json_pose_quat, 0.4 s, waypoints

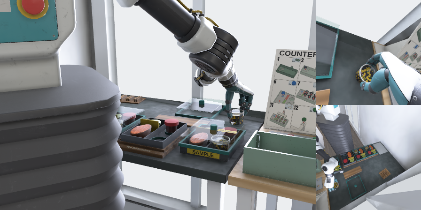R 300 -732 44, 0 0 -100, 17 -99 0, 48, tips 15 16 124, 24 79 125, 6 78 125, -10 40 62, -21 39 56. Base. Camera -701 4 439, 88 -37 -28, -39 -92 -2
{"arm": {"position": [0.300, -0.732, 0.044], "rotation": [0.002, -0.996, -0.084, -0.001], "gripper": 0.048, "thumb": [0.015, 0.016, 0.124], "index": [0.024, 0.079, 0.125], "middle": [0.006, 0.078, 0.125], "ring": [-0.010, 0.040, 0.062], "little": [-0.021, 0.039, 0.056]}, "base": [0.000, 0.000, 0.000]}

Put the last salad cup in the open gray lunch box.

{"arm": {"position": [0.305, -0.719, 0.093], "gripper": 0.033, "thumb": [0.016, 0.029, 0.123], "index": [0.023, 0.071, 0.125], "middle": [0.006, 0.071, 0.124], "ring": [-0.010, 0.041, 0.058], "little": [-0.021, 0.040, 0.053]}}
